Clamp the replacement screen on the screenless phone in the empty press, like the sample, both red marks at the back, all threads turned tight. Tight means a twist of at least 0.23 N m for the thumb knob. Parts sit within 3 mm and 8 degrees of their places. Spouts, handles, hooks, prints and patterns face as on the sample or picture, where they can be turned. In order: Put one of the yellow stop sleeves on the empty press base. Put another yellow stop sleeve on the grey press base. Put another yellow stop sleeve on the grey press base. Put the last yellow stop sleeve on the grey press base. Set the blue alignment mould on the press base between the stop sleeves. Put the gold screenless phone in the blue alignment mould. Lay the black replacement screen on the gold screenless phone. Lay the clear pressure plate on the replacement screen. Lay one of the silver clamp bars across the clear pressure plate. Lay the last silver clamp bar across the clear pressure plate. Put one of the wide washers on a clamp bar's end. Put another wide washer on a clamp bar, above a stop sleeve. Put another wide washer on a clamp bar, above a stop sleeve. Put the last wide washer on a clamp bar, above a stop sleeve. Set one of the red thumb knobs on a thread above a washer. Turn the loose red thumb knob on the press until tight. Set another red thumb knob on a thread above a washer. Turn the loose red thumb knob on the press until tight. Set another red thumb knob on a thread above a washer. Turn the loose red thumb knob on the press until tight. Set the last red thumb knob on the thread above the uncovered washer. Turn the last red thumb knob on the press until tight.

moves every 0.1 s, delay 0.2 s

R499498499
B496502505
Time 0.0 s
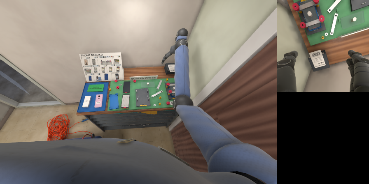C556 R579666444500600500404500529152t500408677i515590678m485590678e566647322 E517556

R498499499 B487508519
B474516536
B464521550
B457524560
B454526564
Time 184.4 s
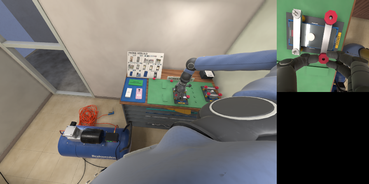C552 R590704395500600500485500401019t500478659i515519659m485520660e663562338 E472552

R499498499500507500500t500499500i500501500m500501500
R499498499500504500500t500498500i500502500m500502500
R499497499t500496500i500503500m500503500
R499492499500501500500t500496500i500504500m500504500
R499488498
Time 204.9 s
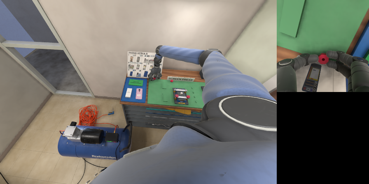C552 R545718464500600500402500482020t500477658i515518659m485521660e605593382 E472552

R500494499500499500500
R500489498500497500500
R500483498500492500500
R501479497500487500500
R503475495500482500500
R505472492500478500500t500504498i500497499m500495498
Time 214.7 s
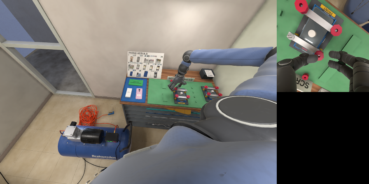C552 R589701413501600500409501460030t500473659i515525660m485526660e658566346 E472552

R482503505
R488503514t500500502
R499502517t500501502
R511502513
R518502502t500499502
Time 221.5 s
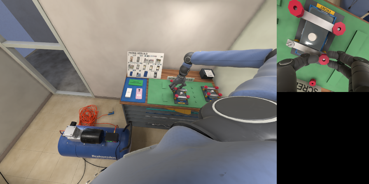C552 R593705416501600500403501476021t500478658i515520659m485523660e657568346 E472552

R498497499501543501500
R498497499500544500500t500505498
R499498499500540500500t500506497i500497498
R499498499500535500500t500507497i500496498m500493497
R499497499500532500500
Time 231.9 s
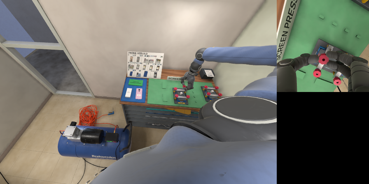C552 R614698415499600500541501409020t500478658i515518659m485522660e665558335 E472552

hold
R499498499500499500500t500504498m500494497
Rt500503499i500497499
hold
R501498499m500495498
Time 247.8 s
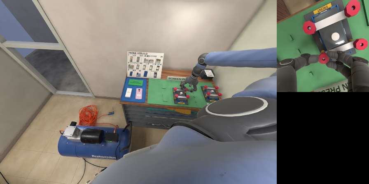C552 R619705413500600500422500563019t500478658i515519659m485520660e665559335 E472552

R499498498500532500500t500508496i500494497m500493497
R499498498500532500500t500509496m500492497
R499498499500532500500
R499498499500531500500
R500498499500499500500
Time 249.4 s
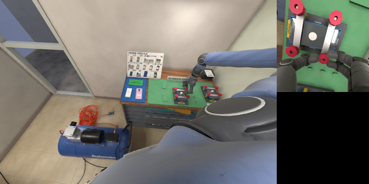C552 R619705413500600500495500600019t500479658i515519659m485521660e665559335 E472552

hold
R500498498500501500500t500507497i500495498m500494498
R500498498500499500500t500502499i500498499m500498499
R500499498500497500500t500499500i500501500m500501500
R500499499500497500500t500498500i500502500m500502500
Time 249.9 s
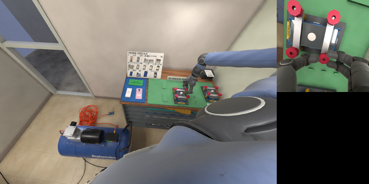C552 R619705413500600500494500600019t500478658i515519659m485521660e665559335 E472552

R500499499500497500500t500497500i500503500m500503500
Rt500497500i500503500m500503500
Rt500497500i500503500
Ri500503500m500501500
Rt500499500
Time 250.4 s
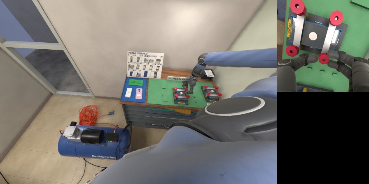C552 R619705413500600500490500599026t500474658i515522659m485525660e665559335 E472552

R499498498i500502500
Ri500501500
hold
R499497498i500500501
hold
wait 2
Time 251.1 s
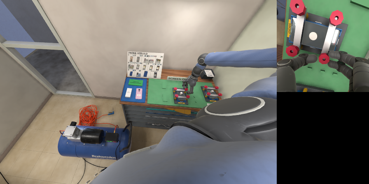C552 R619705413500600500490500600029t500473658i515525660m485525660e665559335 E472552

R500493498i500501500
R500486498
R499476499
R499468499t500496500i500504500m500504500
R500457499t500489503i500512505m500513505
R499450499t500486509i500513508m500514508
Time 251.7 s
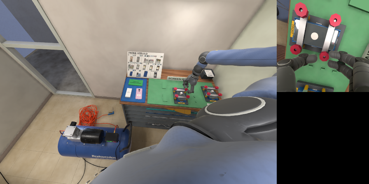C552 R618698413500600500490500599029t500473658i515526660m485525660e667554332 E472552

R500449499t500490508i500511508m500511508
R500452498t500496504
R500459499
R500468499t500499500
R499482499t500499500
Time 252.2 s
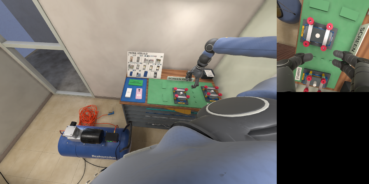C552 R619673413500600501490499599058t500460666i515541669m485540669e670544327 E472552

hold
Rt500499501
hold
hold
hold
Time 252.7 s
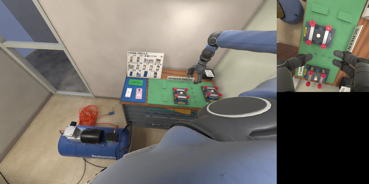C552 R619668413500600500490500600060t500458667i515541669m485540669e670543326 E472552

hold
hold
hold
hold
hold
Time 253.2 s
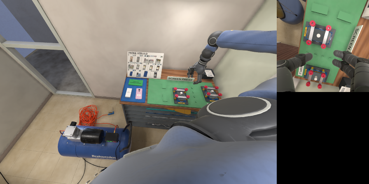C552 R619668413500600500490500600060t500458668i515541669m485540669e670543326 E472552

hold
hold
hold
hold
hold
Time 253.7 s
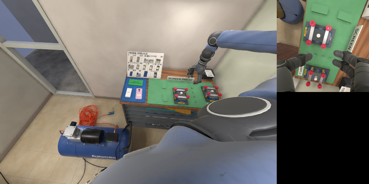C552 R619668413500600500490500600060t500458668i515541669m485540669e670543326 E472552

done
